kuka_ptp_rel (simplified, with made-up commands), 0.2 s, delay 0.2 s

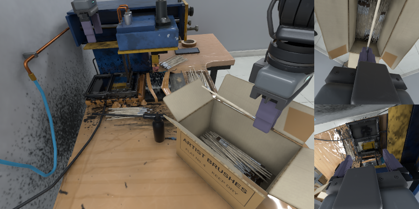R joints 36 -5 -6 54 -4 -90 12, 621 -158 274, 0 0 -100, 0 -100 0, 94. L joints 48 69 -106 126 -49 -42 81, 185 301 226, -2 2 -100, -80 -61 0, 6. Torso joints 673. Camera 380 520 474, 3 -76 -65, -100 2 -7

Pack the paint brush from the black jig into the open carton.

R: PTP_REL {A1 -0.05, A2 0.00, A3 0.00, A4 0.07, A5 0.00, A6 -0.03, A7 0.00}
L: PTP_REL {A1 -0.02, A2 -0.15, A3 -0.01, A4 -0.10, A5 -0.01, A6 -0.01, A7 0.07}
L: GRIP(6.3)
